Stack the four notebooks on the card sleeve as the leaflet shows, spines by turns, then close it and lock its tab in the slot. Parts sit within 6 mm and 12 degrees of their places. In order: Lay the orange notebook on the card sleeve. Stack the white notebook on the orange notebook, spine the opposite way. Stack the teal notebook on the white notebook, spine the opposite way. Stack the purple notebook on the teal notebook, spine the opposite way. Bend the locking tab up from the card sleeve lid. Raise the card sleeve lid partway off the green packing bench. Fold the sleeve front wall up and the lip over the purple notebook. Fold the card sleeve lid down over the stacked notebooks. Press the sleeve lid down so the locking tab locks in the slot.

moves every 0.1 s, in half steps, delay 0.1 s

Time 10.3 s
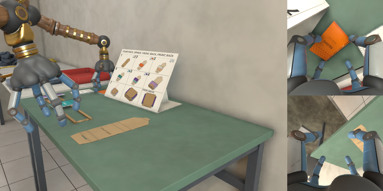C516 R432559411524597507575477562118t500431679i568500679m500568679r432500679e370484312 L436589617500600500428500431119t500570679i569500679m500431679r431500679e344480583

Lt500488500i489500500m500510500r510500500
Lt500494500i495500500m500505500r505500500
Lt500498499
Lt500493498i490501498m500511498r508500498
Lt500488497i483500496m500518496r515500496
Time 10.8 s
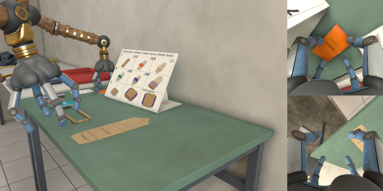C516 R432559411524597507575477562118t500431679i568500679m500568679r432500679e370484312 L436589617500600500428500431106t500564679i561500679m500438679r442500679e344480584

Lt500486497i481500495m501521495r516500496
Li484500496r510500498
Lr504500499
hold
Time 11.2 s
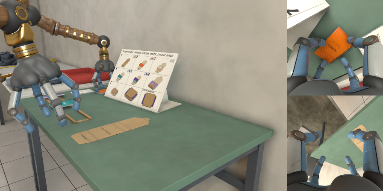C516 R432559411524597507575477562118t500431679i568500679m500568679r432500679e370484312 L436589617500600501428500431106t500564679i552500677m498438679r457500675e344480583

hold
L492478502
L486460508
L476456520
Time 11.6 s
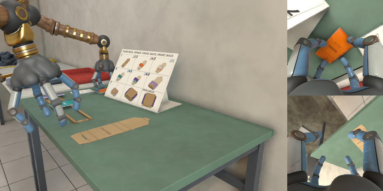C516 R432559411524597507575477562118t500431679i568500679m500568679r432500679e370484312 L435587617500600501428500431106t500564679i550500677m498438679r458500675e343480584

L472464527
L480480518
hold
hold
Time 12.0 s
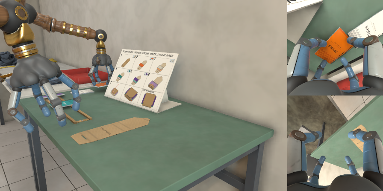C516 R432559411524597507575477562118t500431679i568500679m500568679r432500679e370484312 L431580622500600500428500431106t500564679i550500677m497438679r458500675e337478587

hold
L494466494500498500500
L484438488501494498500
L459442475506488494500e427486509
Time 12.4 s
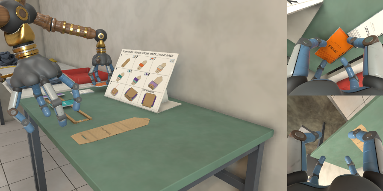C516 R432559411524597507575477562118t500431679i568500679m500568679r432500679e370484312 L431578621500600500428500431106t500564679i550500677m498438679r458500675e336477587

L437458457511484490500e398476513
L430474441515484486500e387476504
L430490430517482484500e387498474
L442498418513480482500e400526444
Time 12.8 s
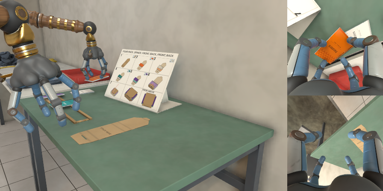C516 R432559411524597507575477562118t500431679i568500679m500568679r432500679e370484312 L420568614507599510436512424106t500564679i550500677m497438679r458500675e315473588

L466500402510478483500e424544428
L489498391505476484500e454548430
L506498389496476488500e482548438
L516498393491476492500e504548444
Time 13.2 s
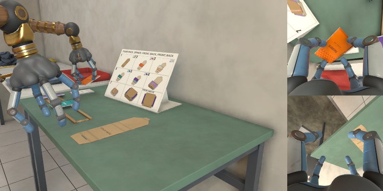C516 R432559411524597507575477562118t500431679i568500679m500568679r432500679e370484312 L412568594518596520453526416106t500564679i550500677m497438679r458500675e297481574

L524500395488476493500e517548445
L531500395488476493500e522548443
L533498396487476494500e528548442
L534498397487474494500e532546442
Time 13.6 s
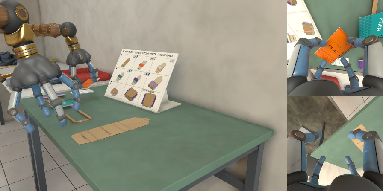C516 R432559411524597507575477562118t500431679i568500679m500568679r432500679e371484312 L417568570521596516471522407106t500564679i550500677m497438679r458500675e298492561

L534498397485474493500e532542442
L534498397485476493500e533540441
L536498398487476494500e535536442
L536498398487474494500e539532444
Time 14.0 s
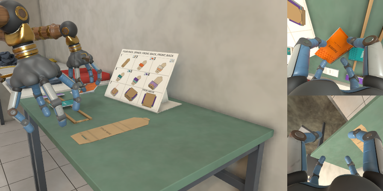C516 R432559411524597507575477562118t500431679i568500679m500568679r432500679e371484312 L425568547523597510491512401106t500564679i550500677m497438679r458500675e305501548

L536498398484474495500e538530446
L535500400484476495500e539528447
L535500400486476496500e539524447
L535498400486476496500e543520449
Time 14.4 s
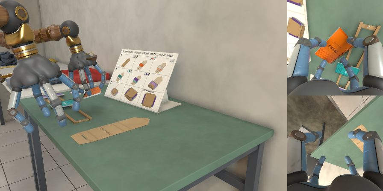C516 R432559411524597507575477562118t500431679i568500679m500568679r432500679e370484312 L433568526525597505510503400106t500564679i550500677m497438679r458500675e313508536

L535498400485476498500e543518449
L536498398486476501500e549518446
L536498398486476503500
L535500400489478510500
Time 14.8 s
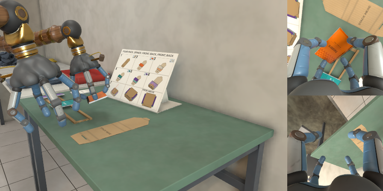C516 R432559411524597507575477562118t500431679i568500679m500568679r432500679e370484312 L441568503526597500529492405106t500564679i550500677m497438679r458500675e323512524

L537504401491478518500
L539508400495478523500
L538514402501478526500
L534524409503480523500
